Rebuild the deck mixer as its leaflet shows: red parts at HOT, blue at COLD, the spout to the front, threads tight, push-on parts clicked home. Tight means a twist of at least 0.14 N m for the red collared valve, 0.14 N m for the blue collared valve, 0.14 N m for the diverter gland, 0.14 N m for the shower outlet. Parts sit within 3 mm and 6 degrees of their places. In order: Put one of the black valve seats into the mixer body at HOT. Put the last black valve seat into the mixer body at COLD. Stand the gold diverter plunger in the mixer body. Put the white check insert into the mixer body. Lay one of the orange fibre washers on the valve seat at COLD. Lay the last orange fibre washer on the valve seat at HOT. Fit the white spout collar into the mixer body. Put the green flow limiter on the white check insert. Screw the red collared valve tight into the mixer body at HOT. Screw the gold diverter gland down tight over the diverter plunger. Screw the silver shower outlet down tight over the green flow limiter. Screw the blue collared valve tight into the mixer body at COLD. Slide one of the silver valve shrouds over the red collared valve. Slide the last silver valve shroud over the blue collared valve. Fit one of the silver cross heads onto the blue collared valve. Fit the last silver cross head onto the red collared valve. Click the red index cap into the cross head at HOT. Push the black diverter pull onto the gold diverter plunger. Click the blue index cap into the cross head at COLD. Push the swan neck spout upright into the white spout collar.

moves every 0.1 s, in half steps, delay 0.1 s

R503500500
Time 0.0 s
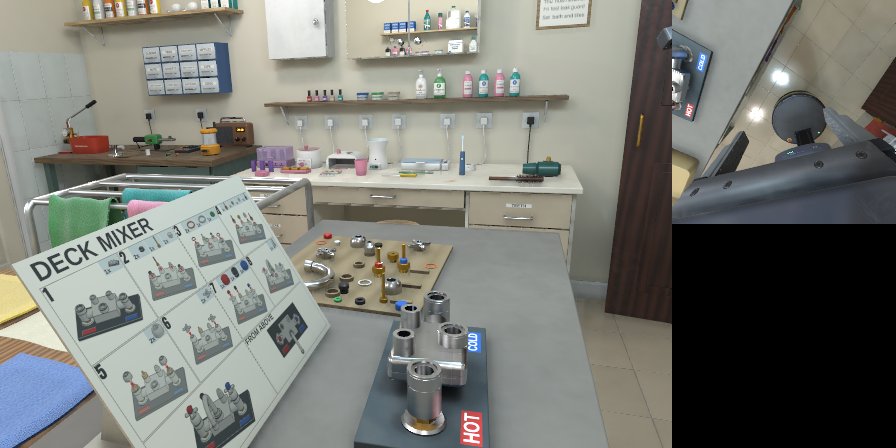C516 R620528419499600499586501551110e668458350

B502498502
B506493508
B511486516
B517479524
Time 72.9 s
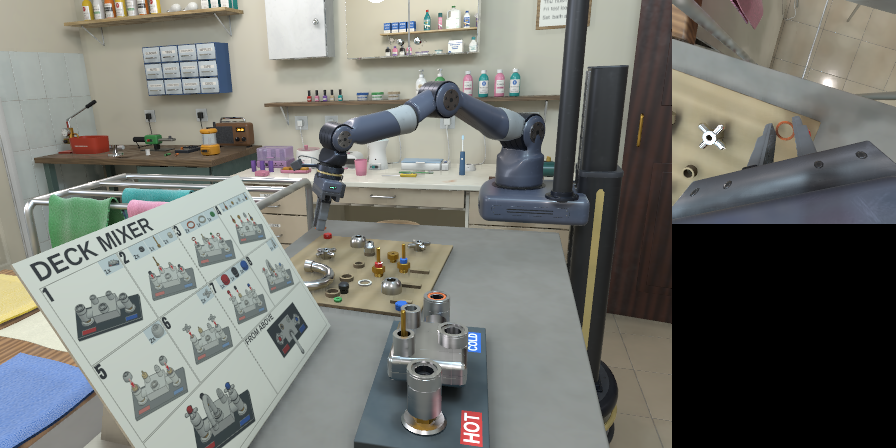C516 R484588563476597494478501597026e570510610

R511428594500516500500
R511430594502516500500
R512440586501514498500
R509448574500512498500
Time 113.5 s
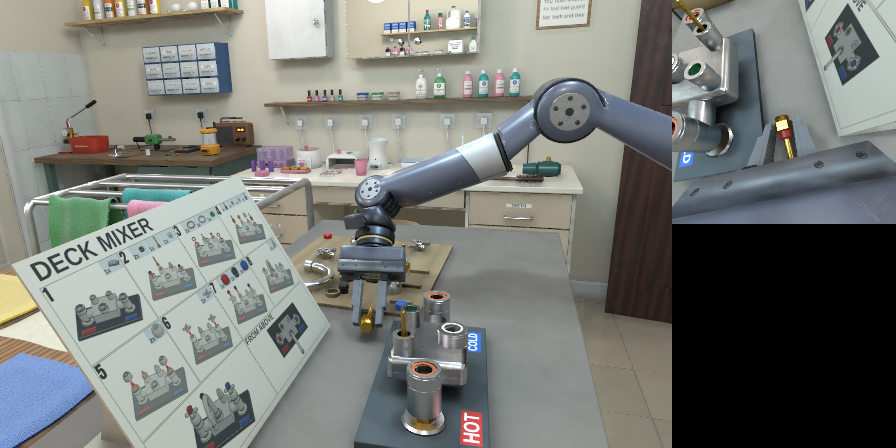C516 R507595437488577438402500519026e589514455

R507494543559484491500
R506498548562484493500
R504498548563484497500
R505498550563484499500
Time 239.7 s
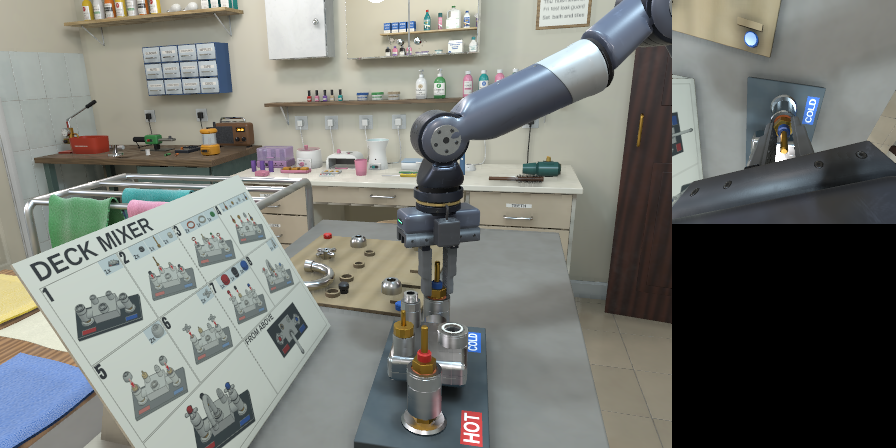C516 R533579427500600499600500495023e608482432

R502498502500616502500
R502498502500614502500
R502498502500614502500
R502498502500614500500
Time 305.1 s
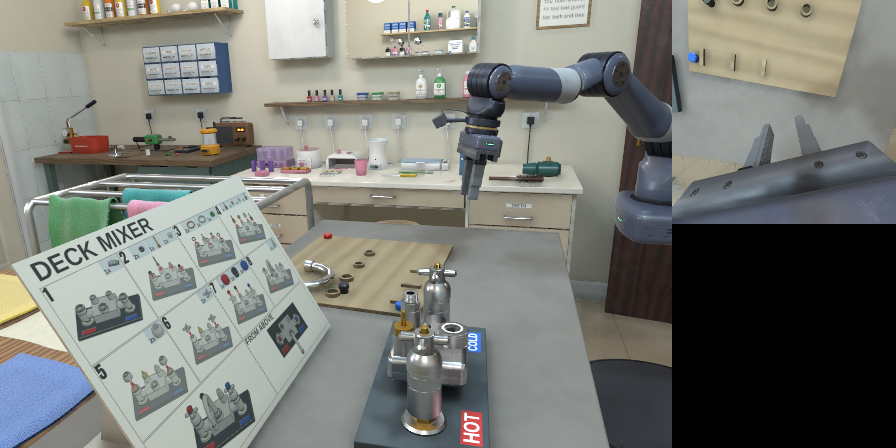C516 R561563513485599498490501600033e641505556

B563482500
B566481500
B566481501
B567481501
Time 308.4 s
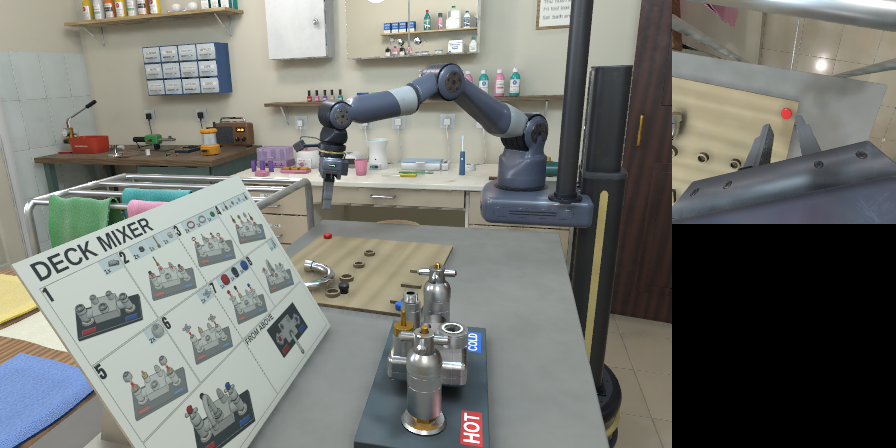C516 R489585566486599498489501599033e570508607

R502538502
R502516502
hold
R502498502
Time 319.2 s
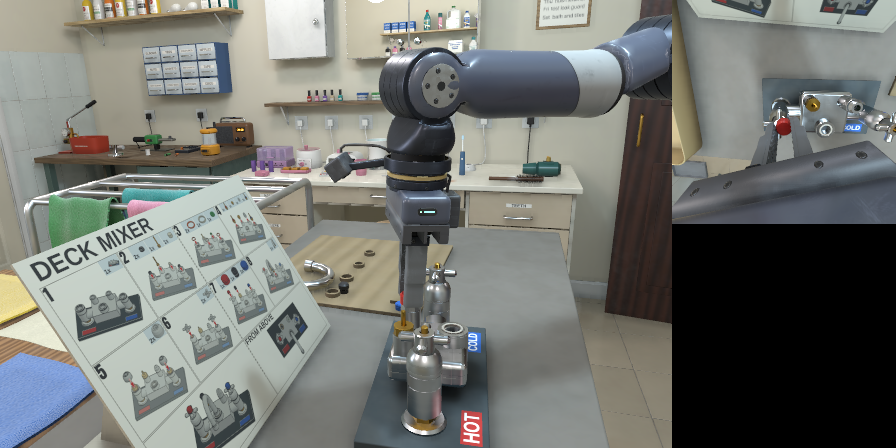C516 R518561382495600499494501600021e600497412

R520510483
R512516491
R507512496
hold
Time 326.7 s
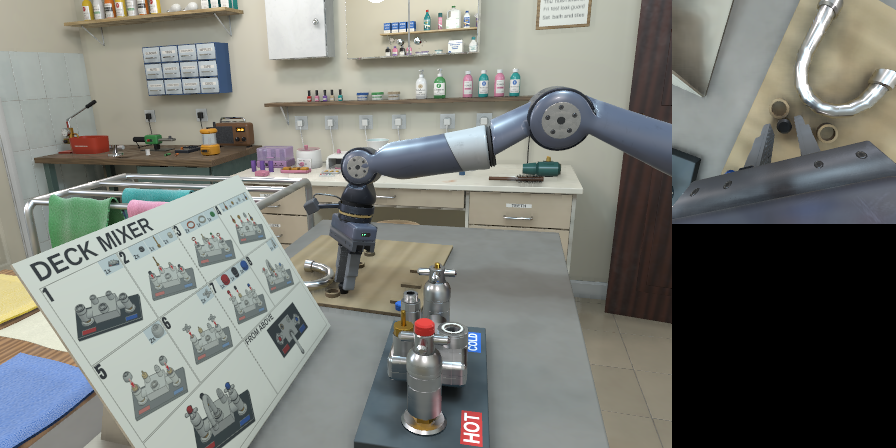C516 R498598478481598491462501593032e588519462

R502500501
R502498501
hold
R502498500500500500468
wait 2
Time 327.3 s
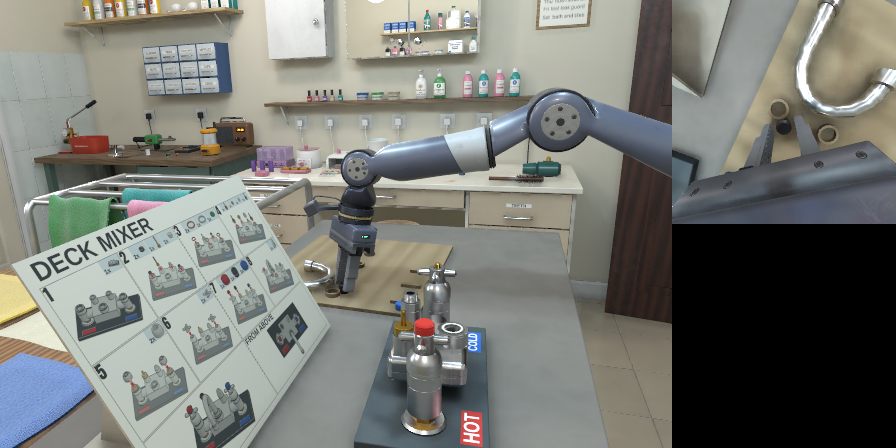C516 R498598479481598491462501593024e588520462

hold
hold
hold
R502476500
R505454495
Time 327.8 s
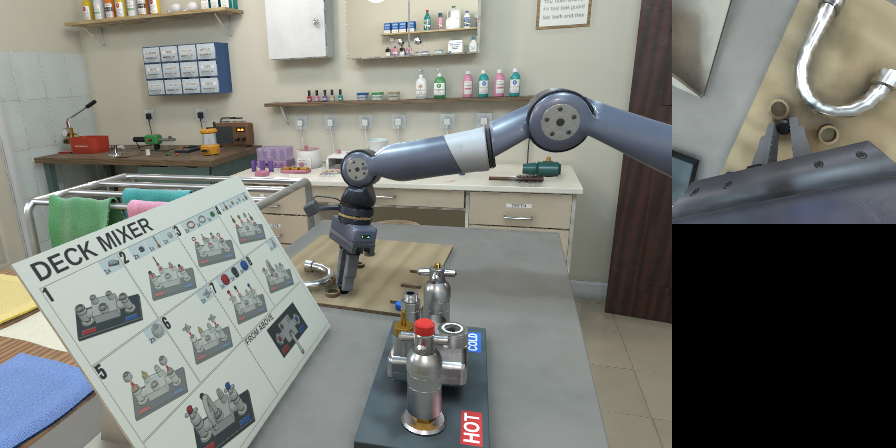C516 R498598478481598491462501593019e588519462

R510438467
R517432434
R521430410
R526438397
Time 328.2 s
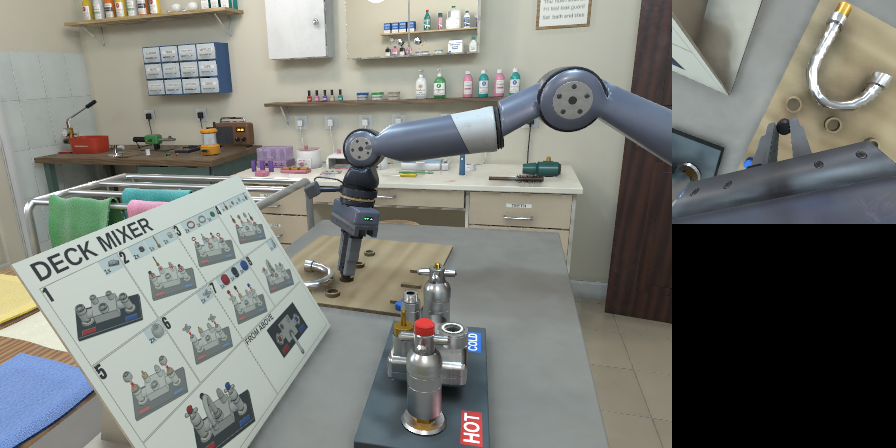C516 R500584469481598492462501593019e592505455

R528444388
R528448388
R528452386
R529454384
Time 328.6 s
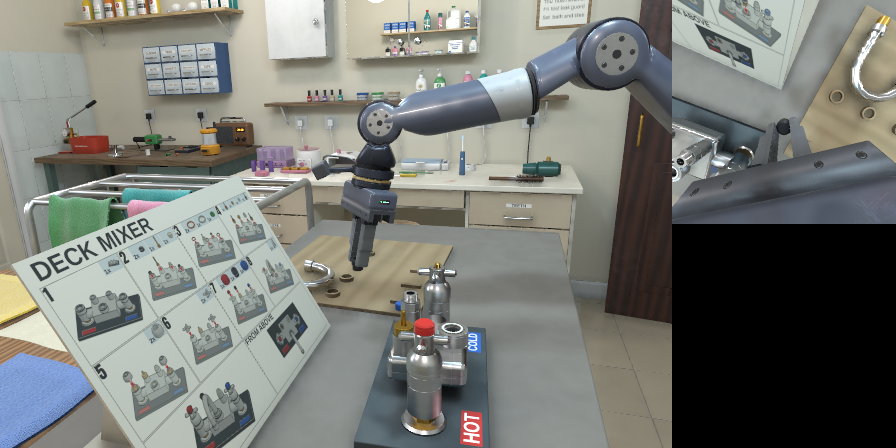C516 R506573444481598492462501593019e599492442

R529458384500498498500
R529462384
R529468382
R531472381
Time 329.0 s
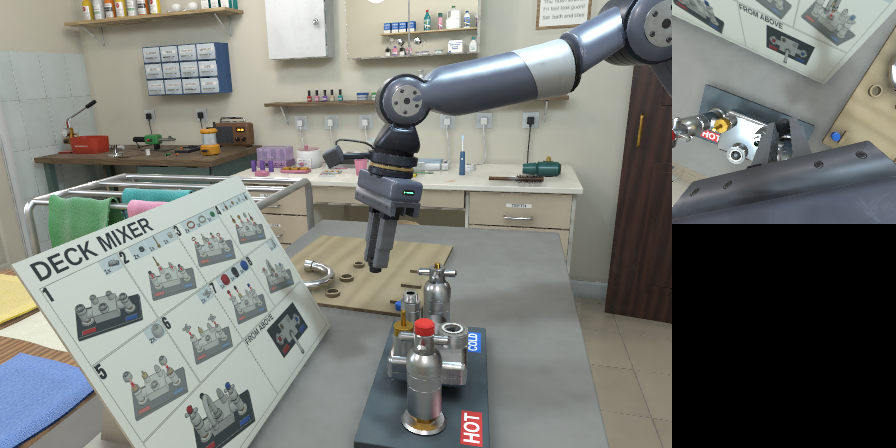C516 R512563415482598492461501592019e604486430

R526486397
R521500419
R514516449
R507524478
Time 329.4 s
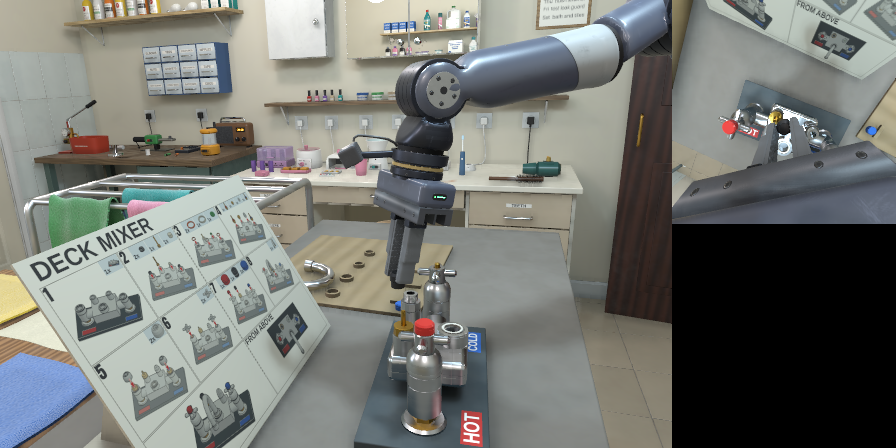C516 R517564397482598492461501592019e607485422

R503518497
hold
hold
hold
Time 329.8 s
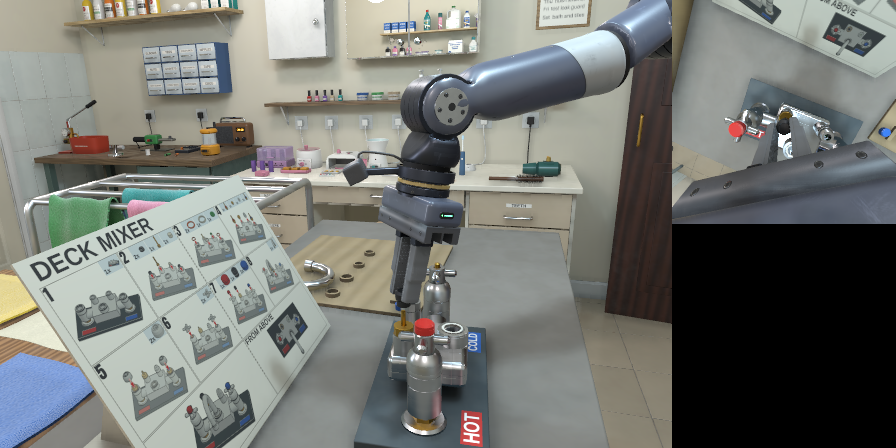C516 R517566396482598491461501592019e606486422

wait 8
R502508501
R502518501
R502518501
R502512501500500502500
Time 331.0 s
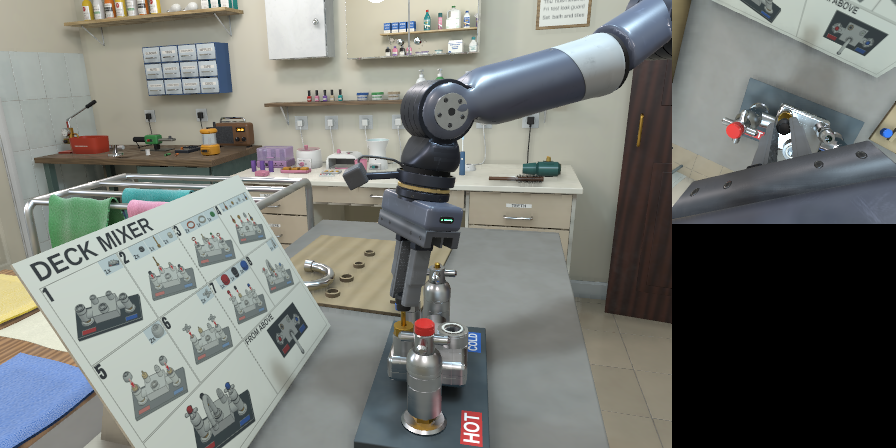C516 R517569396482598492461501592019e605486422

R502506501
hold
R502500501
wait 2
R502504501
R502508501
R502514501
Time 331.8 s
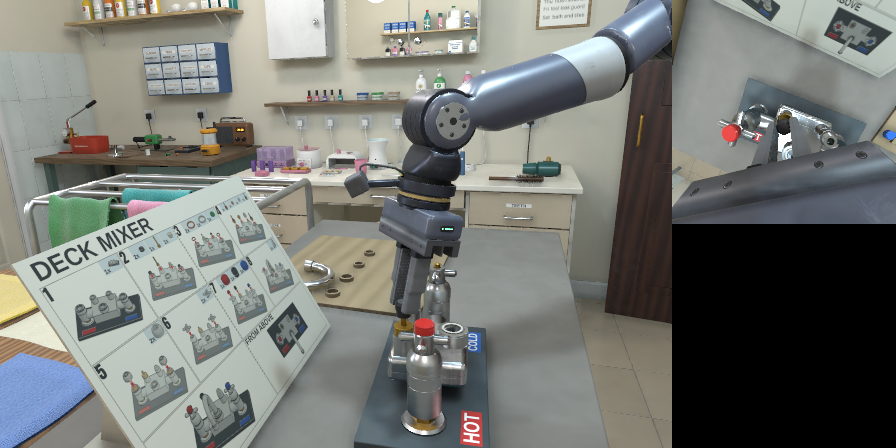C516 R517570396481598492461500592019e606486421

R502518501
hold
hold
R502506501
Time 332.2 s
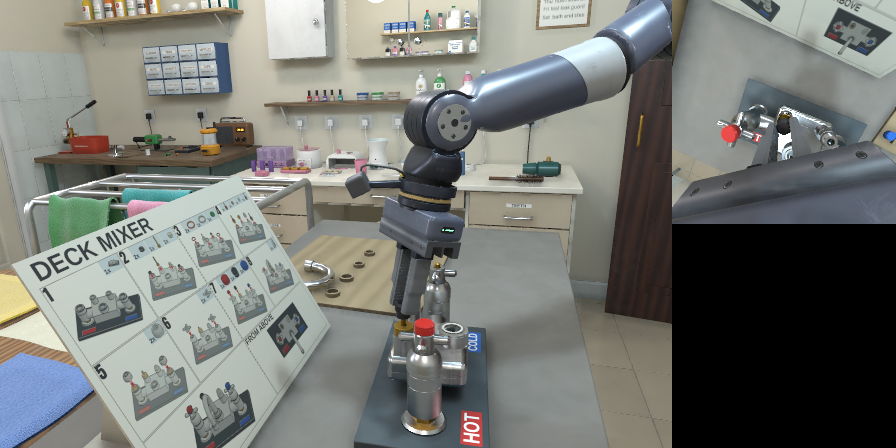C516 R517570396481598492461500592019e606486421

R502496501
R504486501
R505478503
R503480503
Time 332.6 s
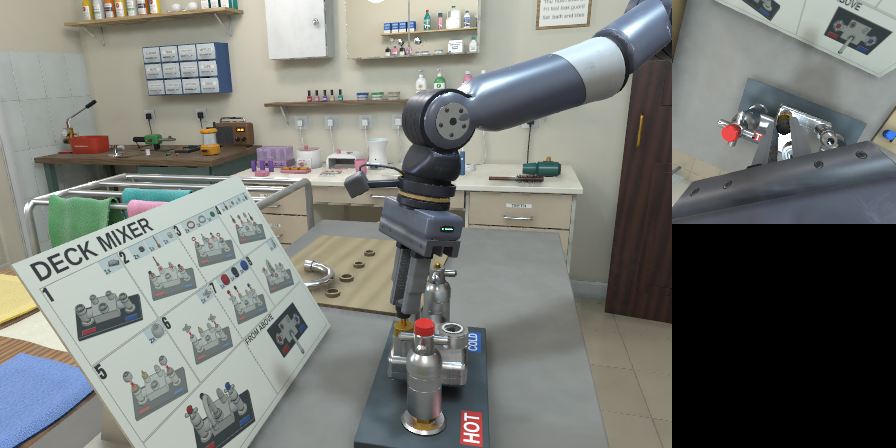C516 R517569396482598492461500592019e606486422

hold
hold
hold
R502498501
R502504501
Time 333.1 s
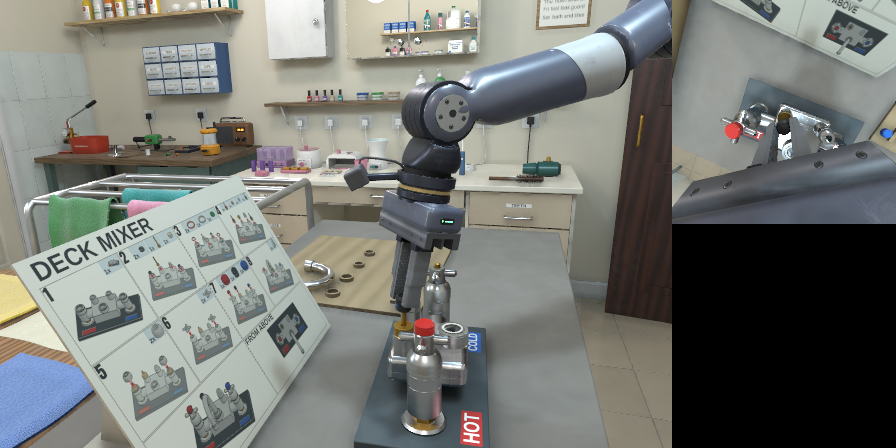C516 R517568397482598492461501592019e606486422

R502510501
R502512501
R502506501
hold
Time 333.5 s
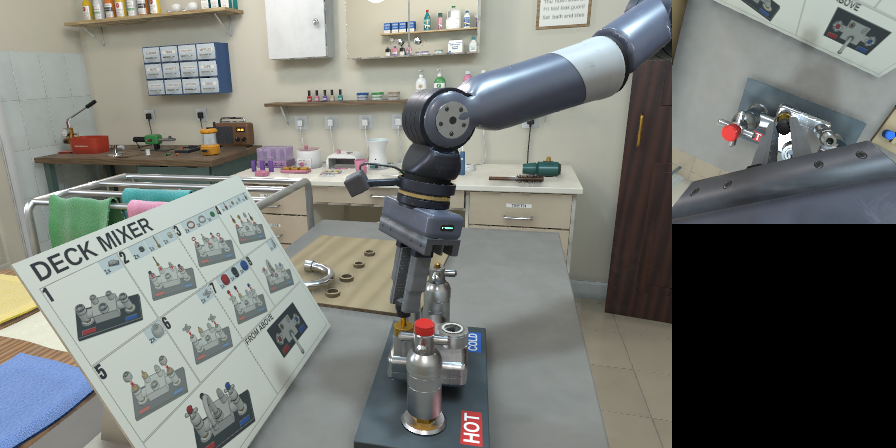C516 R517570397482598492461501592019e606486422

hold
R502500501500500500510
R502498501500500500509
hold
hold
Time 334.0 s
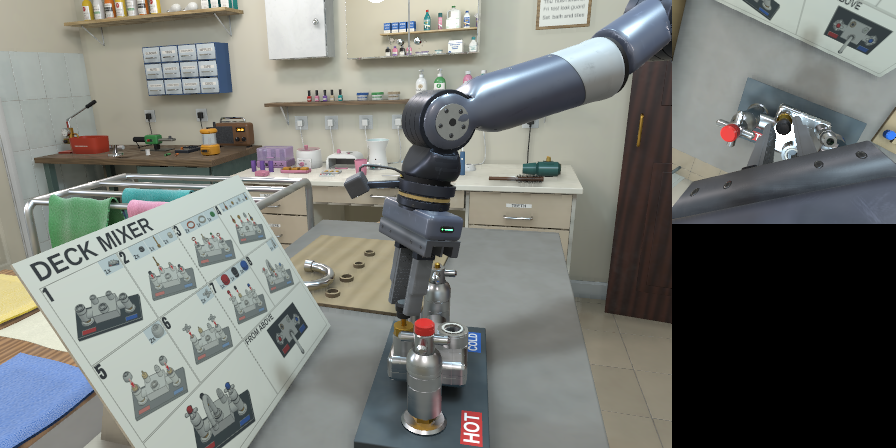C516 R517570397482598492461501592028e606486422

hold
hold
R502480501500498500505
R504462509500496500500
R508458541501486498500
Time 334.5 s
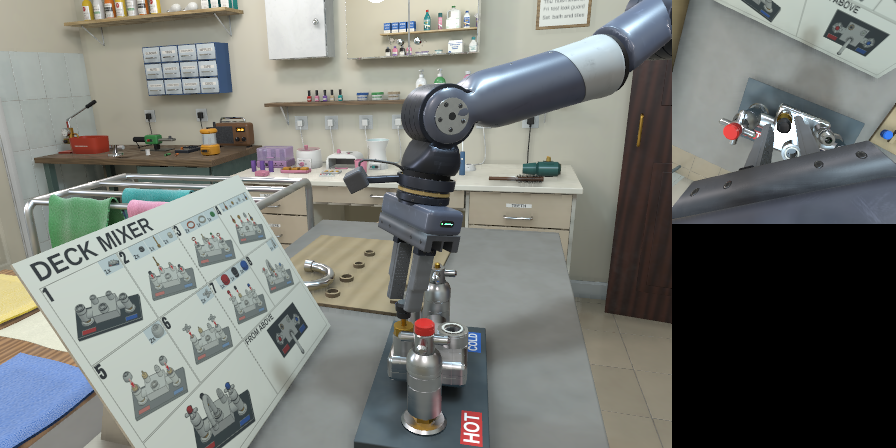C516 R517566397482598492460501592033e607485422

R512464575502474493500
R515476603504464493500
R514490618506460492500
R516504624506460492500
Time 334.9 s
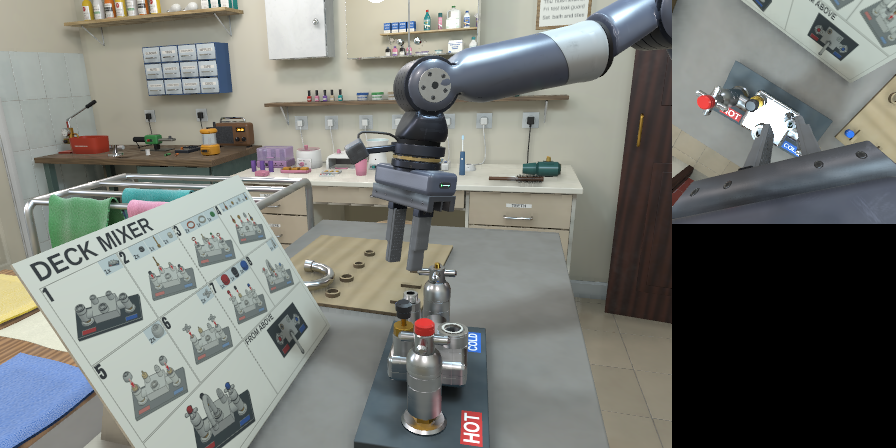C516 R519561418489599491439500579033e607482432

R516518624506460492500
R517532619508460492500
R516544616509458494500
R513562604509460496500
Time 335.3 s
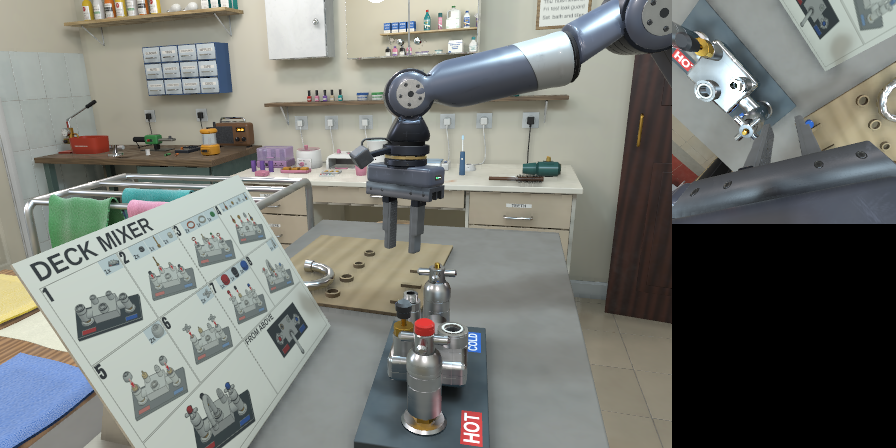C516 R522568444496600494417501556033e605485443

R511580588509462496500
R508590560507468496500
R507590535506476499500
R504566516504488501500
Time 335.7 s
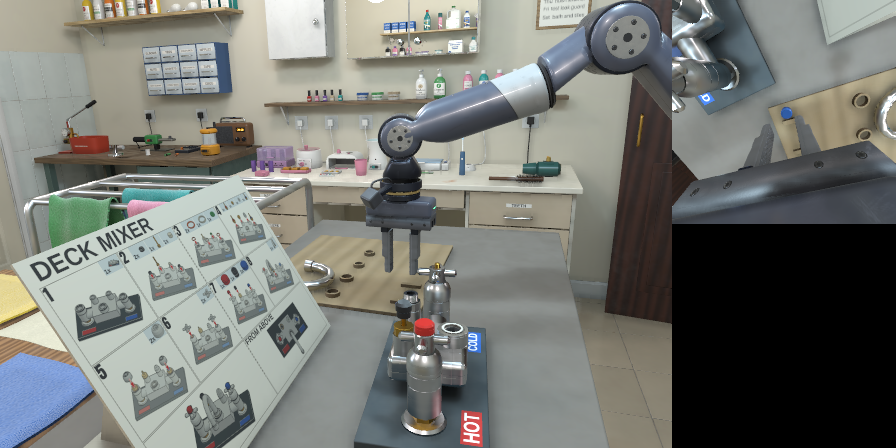C516 R523589458500600499406501534033e599492449

R503542505
R502520501
R502504500500500500500
hold
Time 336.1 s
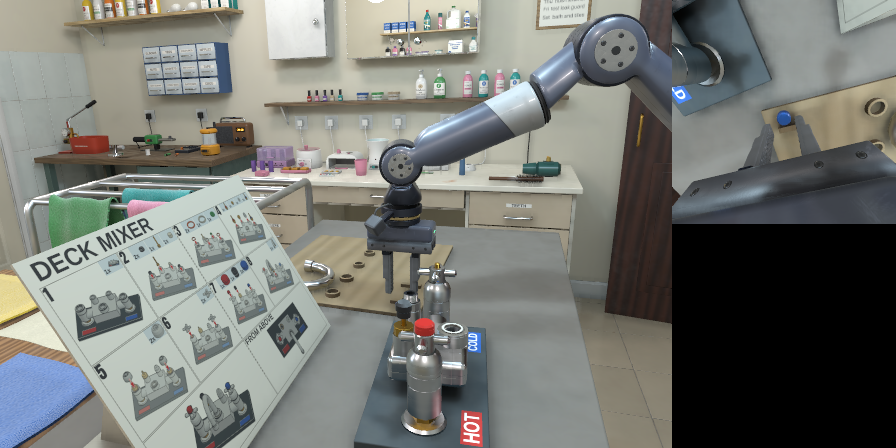C516 R524593458500600499406500534033e598495449

hold
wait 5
R500510502
R500524502
R502528501
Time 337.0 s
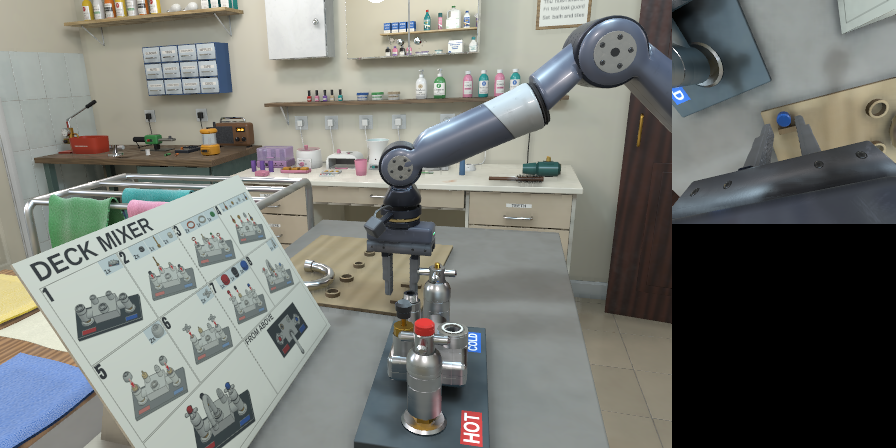C516 R523596459500600499406500534033e597496449

R504522499
R502514500
R502510500
hold
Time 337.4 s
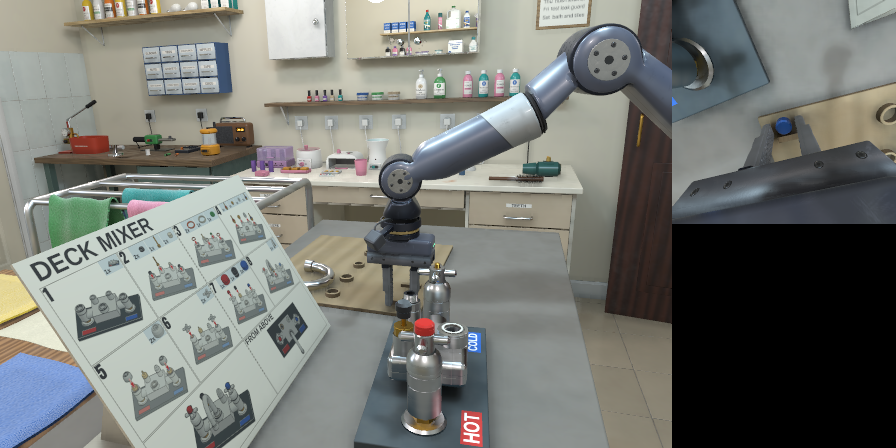C516 R523600458500600499406500534033e596498449

R502500501
hold
hold
R502500500500500500467
hold
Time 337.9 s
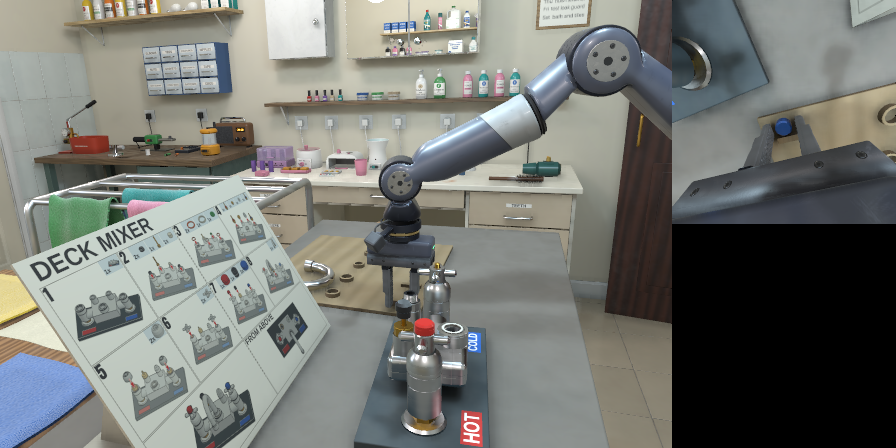C516 R523600458500600499406500534027e595498449

hold
hold
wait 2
R502476501
R502452500
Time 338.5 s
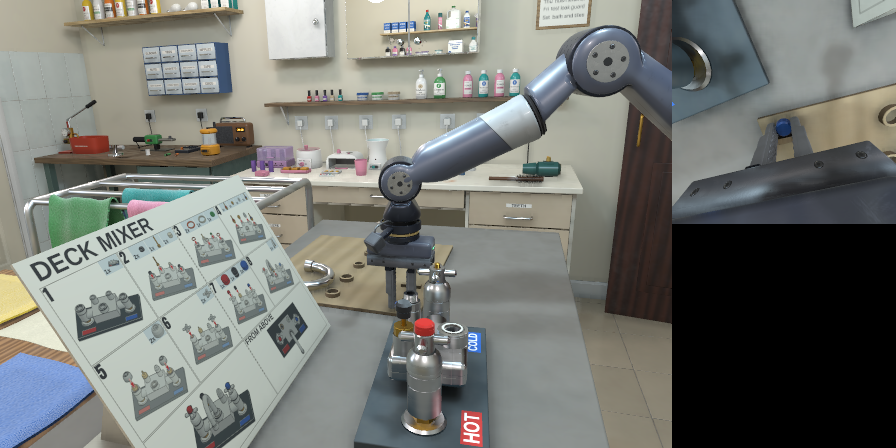C516 R523600458500600499406500534021e596497449

R506418492
R509396479500498500500
R515386459
R520394439500498500500
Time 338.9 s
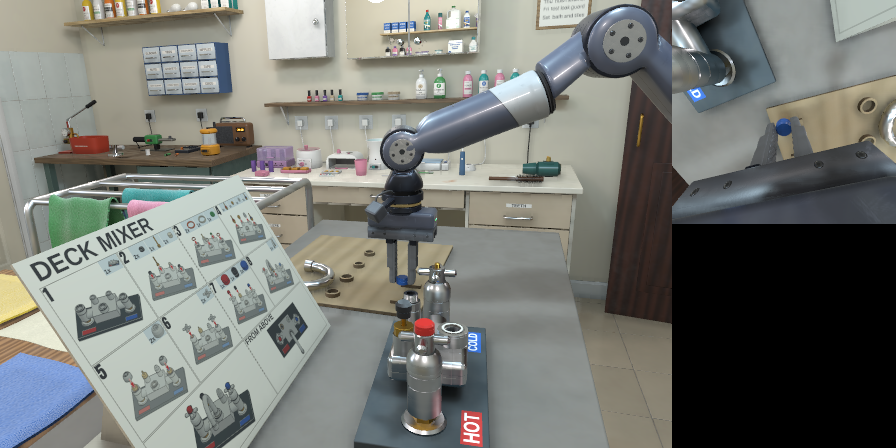C516 R524581455500600499406500533021e603487446

R528408419500496500500
R533426406
R533452408
R528476421500498498500
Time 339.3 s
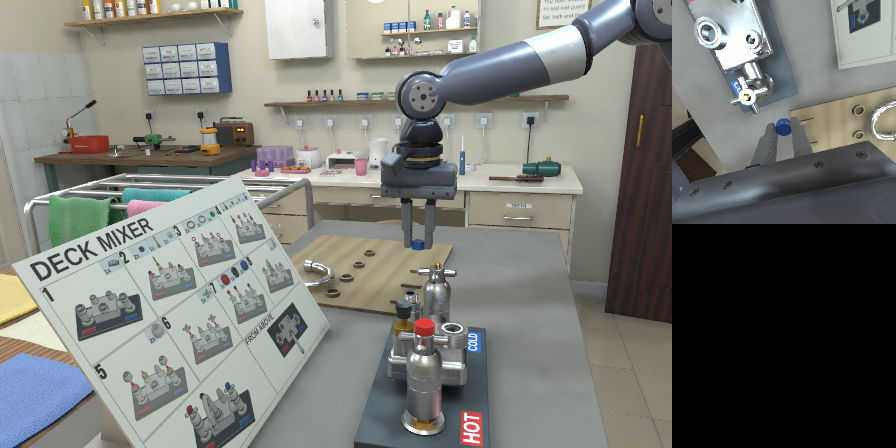C516 R530563437499600500405499531021e612478437

R519504450
R509518477498500500500
R505514495
hold
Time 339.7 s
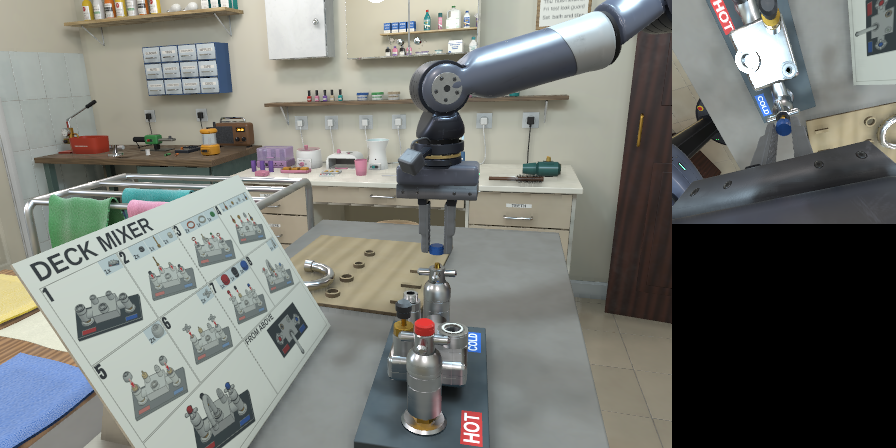C516 R533564428500600499405500531021e613477434

hold
R502500501
hold
hold
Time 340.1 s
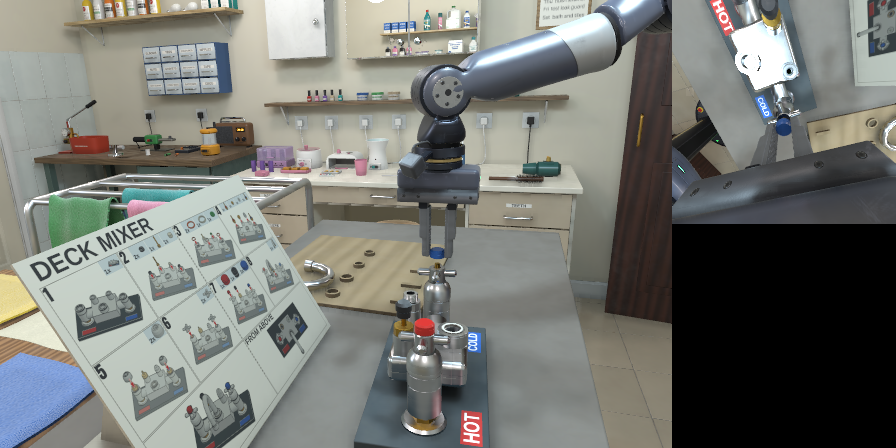C516 R533564427500600499405500531021e613477434

hold
R502506501
R502516501
R502518501
R502512500
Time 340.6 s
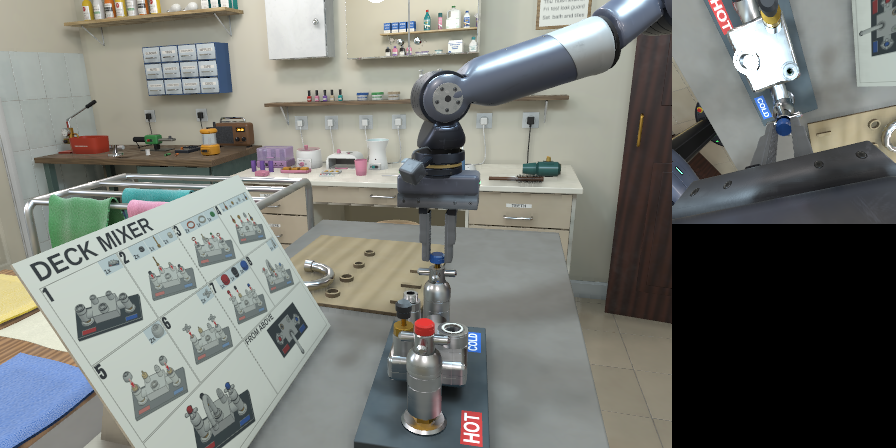C516 R533567427500600499405500531021e612478434

R502506501
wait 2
R502504501
R502508501
R502514501
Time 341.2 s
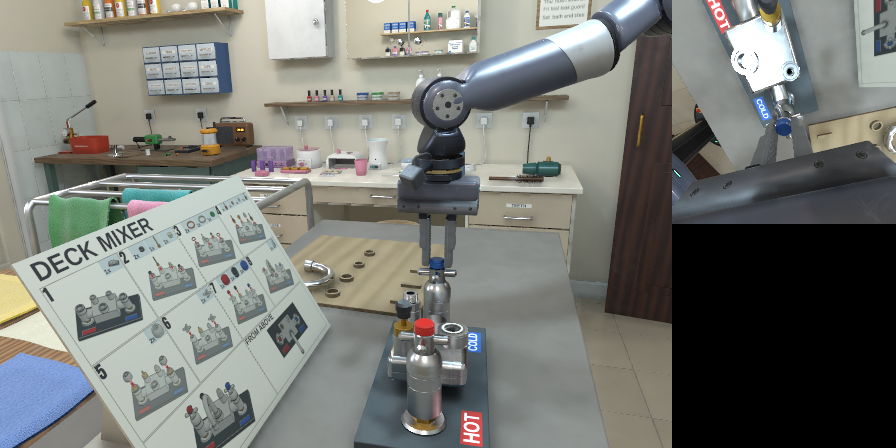C516 R533568427500600499405500531021e612478434

R502518500
hold
hold
R502510501
R502504501
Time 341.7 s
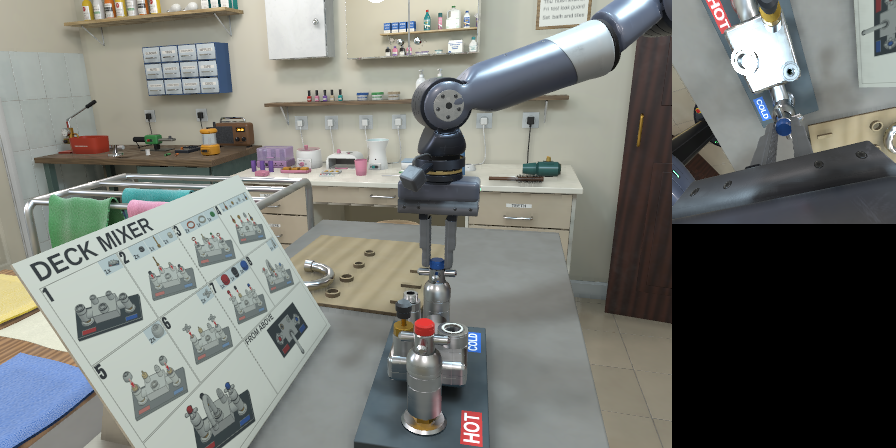C516 R533568427500600499405500531021e612478434

R502500501
R502494501
hold
hold
R502494501500500500510
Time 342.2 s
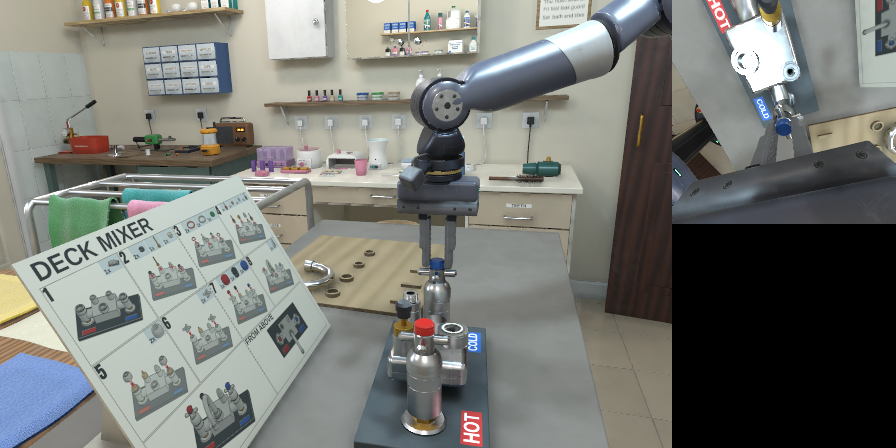C516 R533568427500600499405501531021e612478434

R502494501500500500508
hold
hold
hold
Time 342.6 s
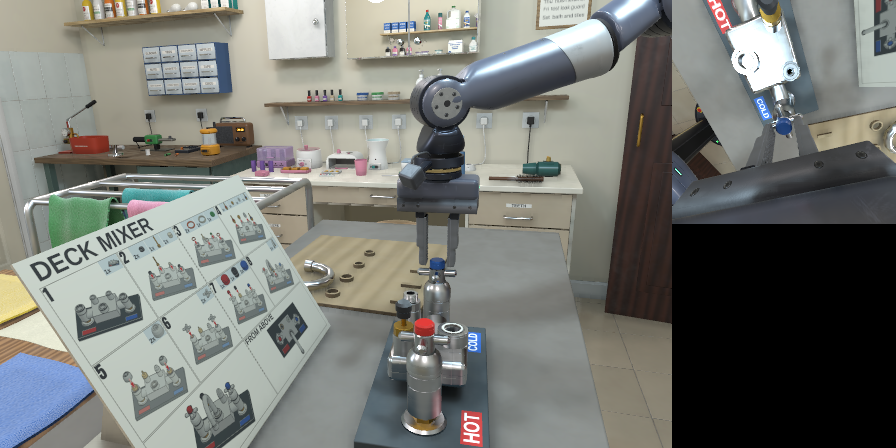C516 R533568427500600499405501531029e612478434

hold
R500480502500500502503
R496464507497506503500
R472464527489524505500
R446478548482542509500
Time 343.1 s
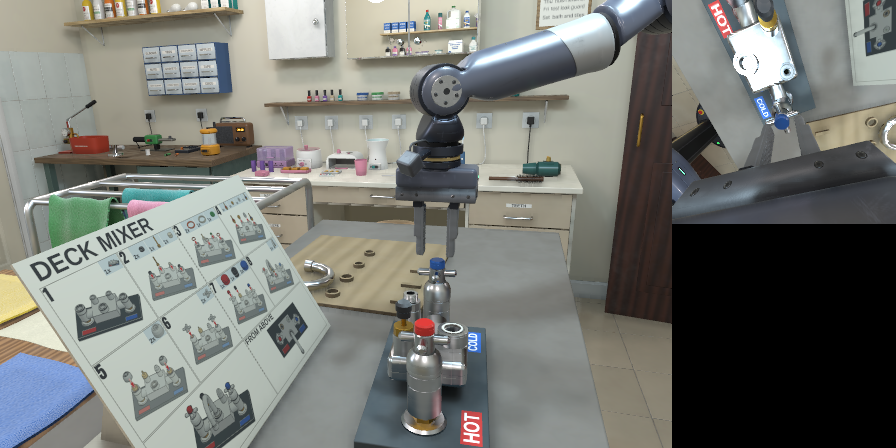C516 R530562430498600496408500538032e612478436

R423494566477556514500
R413504575476564518500
R408514580477566522500
R405520583478568526500
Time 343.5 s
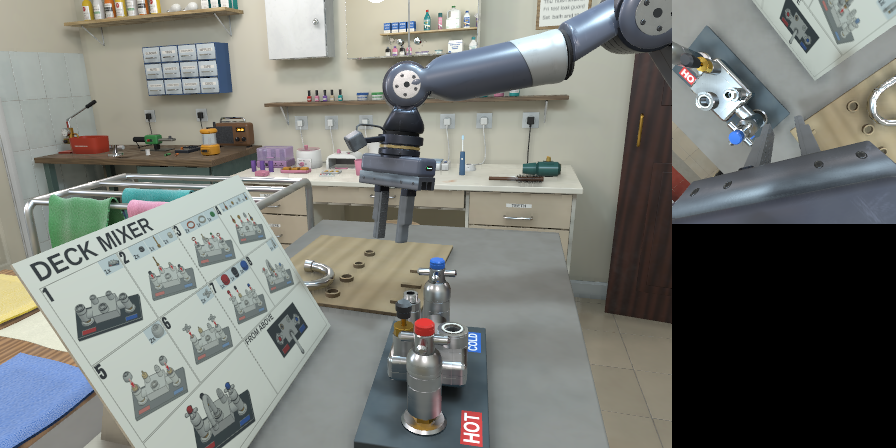C516 R511563445481597483434500575032e605486446

R405526585482568529500
R407528584487566530500
R408532586492566533500
R410538586494568534500
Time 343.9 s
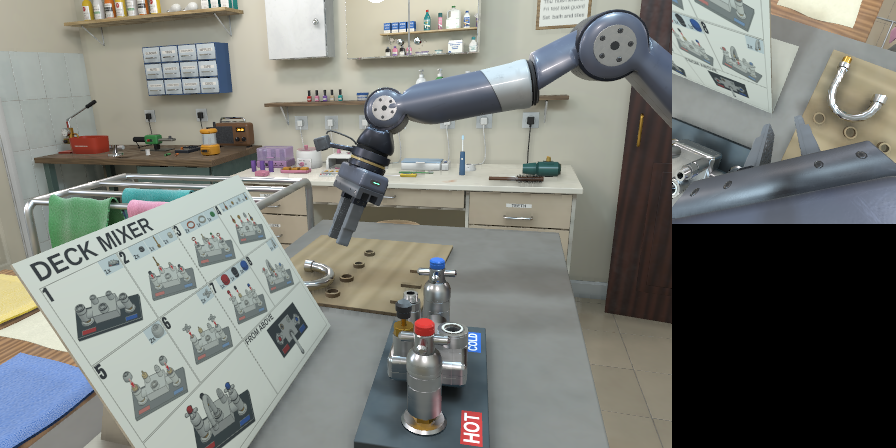C516 R490570464453588490479501598032e598496454

R414544585498568535500
R419552582502566534500
R436560565505556530500
R454564548508544523500
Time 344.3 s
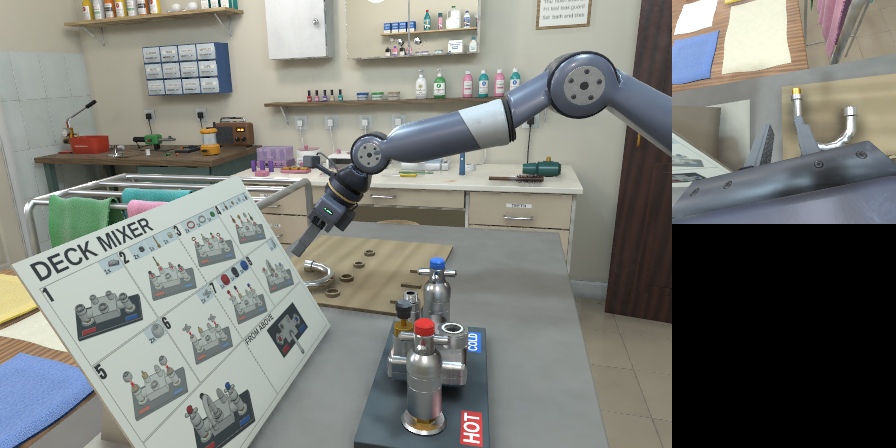C516 R473581481436575517527501596032e590511455

R475554525505526513500
R492540508
R500518500
R504506499
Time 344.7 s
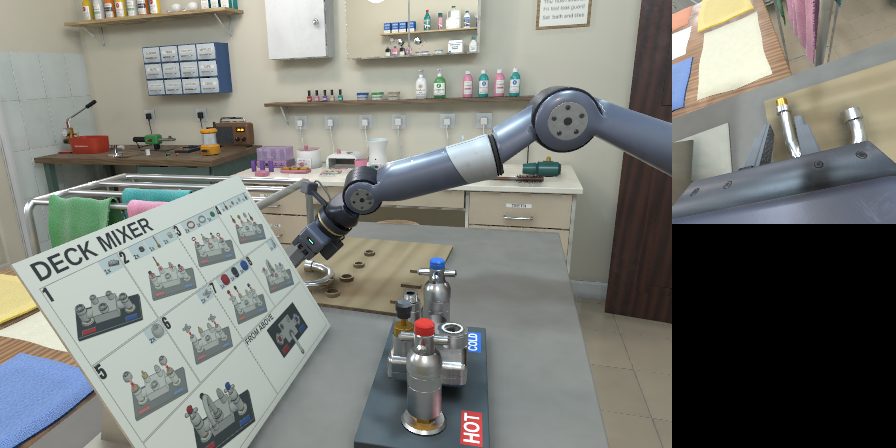C516 R470591484435571526538501593032e586519455

hold
hold
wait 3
R502512501
R504526501
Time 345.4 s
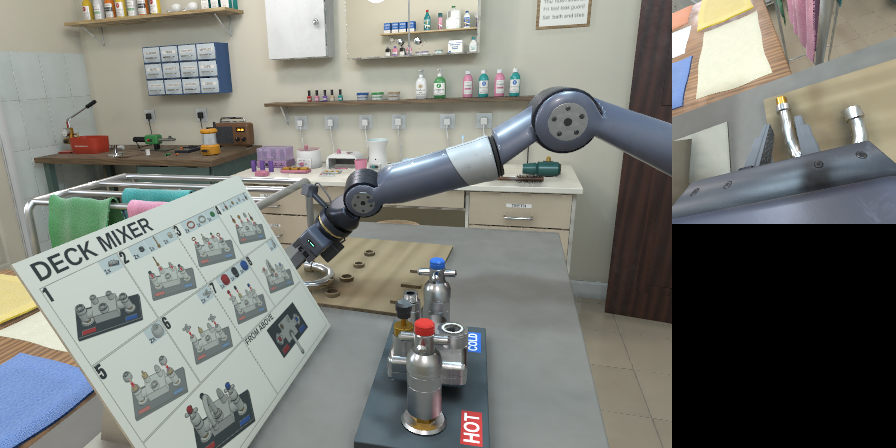C516 R470591484434571526537501593032e586520455

R504530501
R502526501
R502520501
R502512500
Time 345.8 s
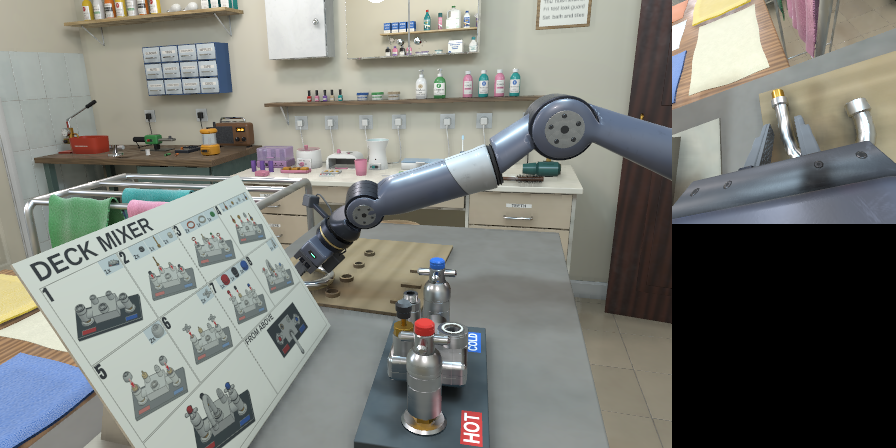C516 R470598484435571526537501593032e585523455

hold
R502500500
hold
hold
R502498501500500500468
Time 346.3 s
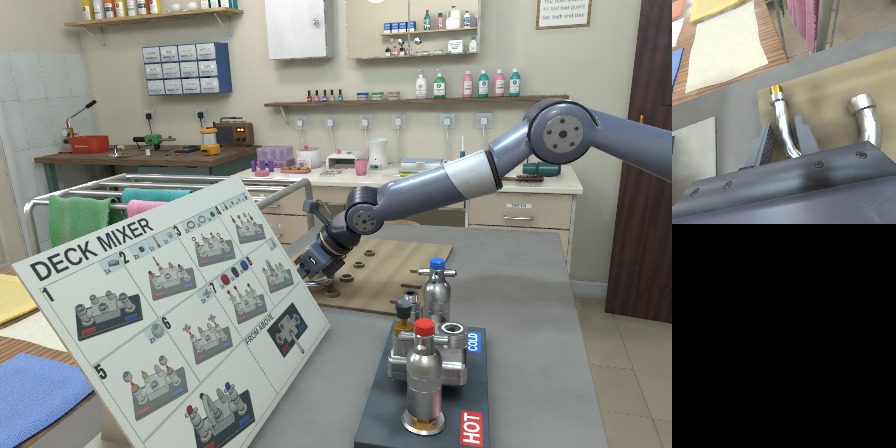C516 R470599484434571526537501593032e585523455

hold
hold
hold
hold
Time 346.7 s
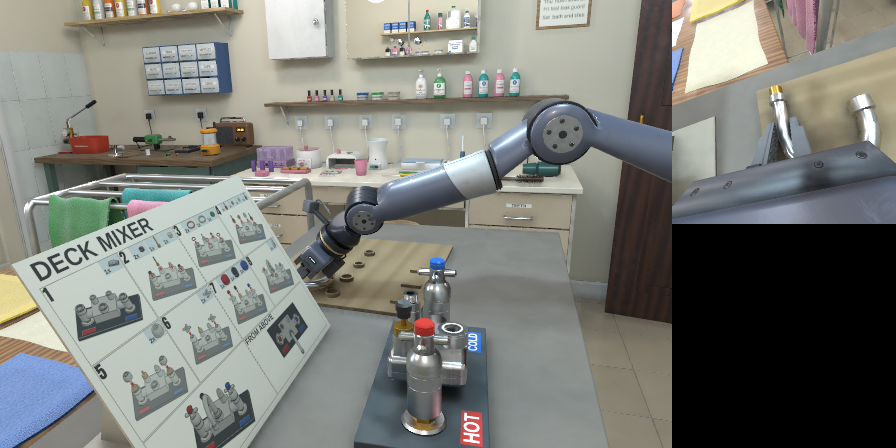C516 R470599485435571526537501593019e585524455

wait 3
R504478499
R504454499500502500500
R509426496496508493500
R521414485491518482500
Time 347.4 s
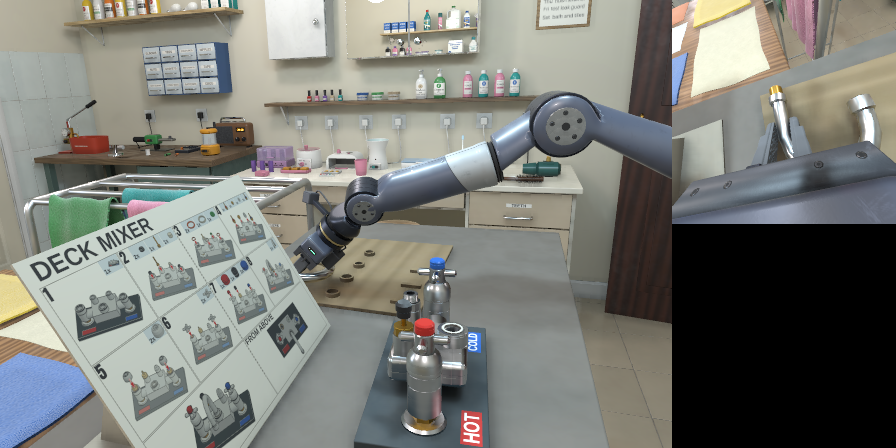C516 R471591484437573526540501592019e586519454

R543412459483532471500
R566422434476542461500
R581432418469548458500
R591438408463550460500
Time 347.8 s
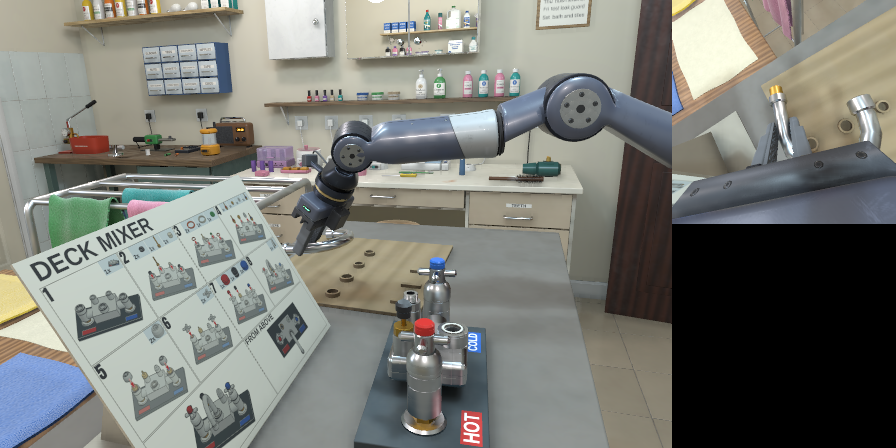C516 R483574471466590526565503576019e587514447

R596444403460548462500
R593448401457546465500
R584448395451548469500
R571448396450548473500
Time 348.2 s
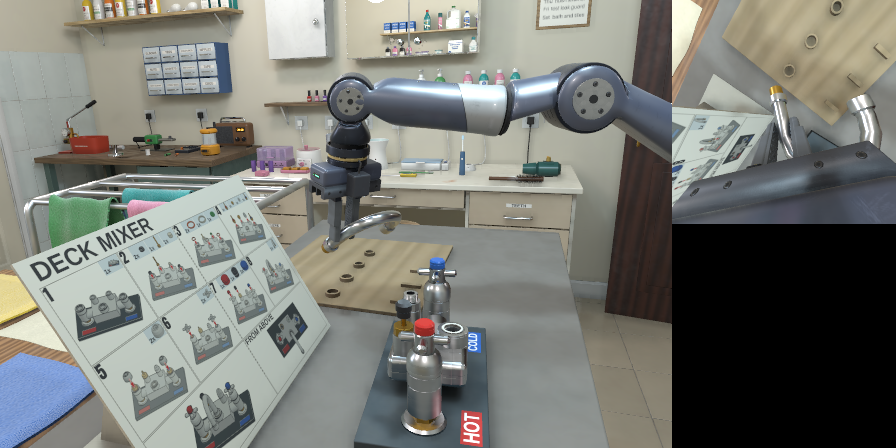C516 R504561446498600497590503543019e589509444

R569452397449546477500
R573456396446546482500
R577460393446546489500
R575466395447546492500
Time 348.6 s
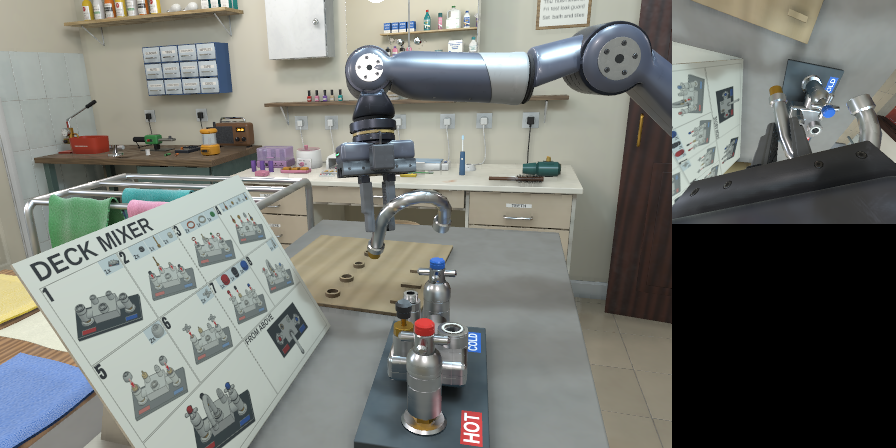C516 R516554427502593464599503513019e600491443

R575478393445546495500
R569492397447544501500
R557516414453538503500
R540538443466528504500
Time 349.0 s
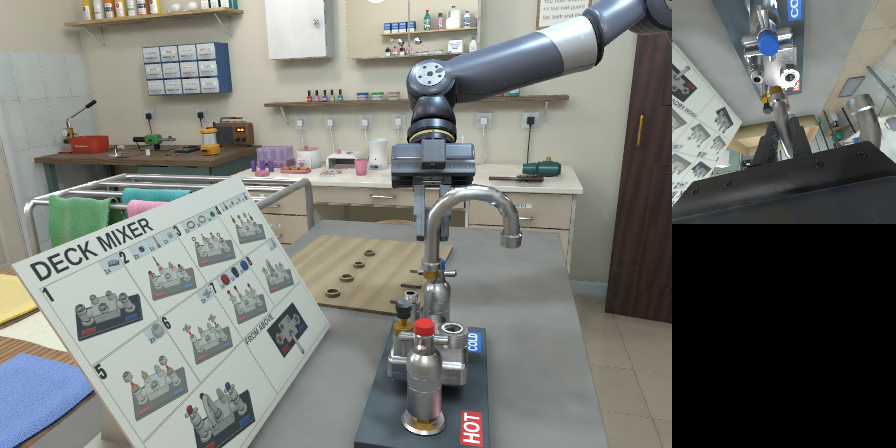C516 R530553405486573433598501480019e616475441

R523546470480518503500
R512542489
R506526499
hold
